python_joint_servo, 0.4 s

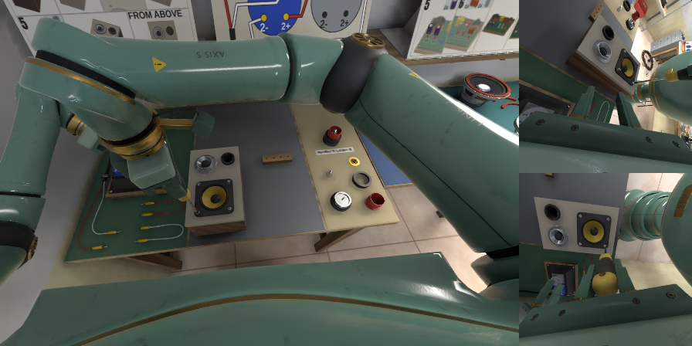R joints 92 -13 -82 94 -136 124 132, 304 135 279, -1 -1 -100, -93 -36 1, 31. L joints 38 38 -14 83 150 -144 -164, 445 267 186, -25 -70 -67, -83 -20 52, 40. Torso joints 359. Base. Head -5 59. Camera 126 -5 597, 51 -4 -86, -9 -100 0
right.servo_j([1.608, -0.221, -1.424, 1.638, -2.372, 2.162, 2.295])
right.gripper.move(0.031)
left.servo_j([0.665, 0.659, -0.247, 1.441, 2.612, -2.513, -2.859])
left.gripper.move(0.040)
torso.move(0.359)
base.move(0.000, 0.000, 0.000)
head.move(-0.085, 1.036)

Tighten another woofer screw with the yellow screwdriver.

right.servo_j([1.722, -0.217, -1.507, 1.625, -2.177, 1.991, 1.411])
right.gripper.move(0.001)
left.servo_j([0.665, 0.662, -0.247, 1.445, 2.615, -2.512, -2.856])
torso.move(0.358)
